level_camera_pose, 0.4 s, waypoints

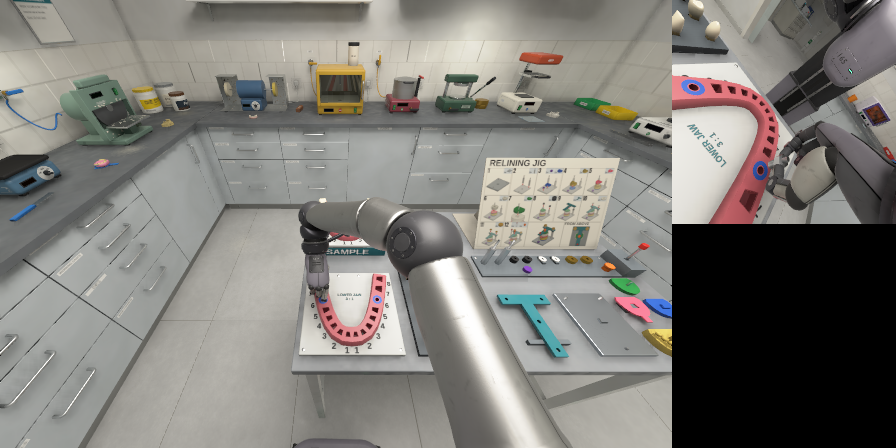R -32 515 308, 0 100 0, 7 0 -100, 4, tips 14 26 90, 15 48 91, 5 38 53, -9 36 47. Base. Camera 568, 0 67 74, 100 0 0
R492629327500600500507500400004t500500500i500500500m500500500r500500500 B500500500

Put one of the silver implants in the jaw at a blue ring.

R490633326499600500516500401000t501507498i501493497m500499501r500499501 B500501500
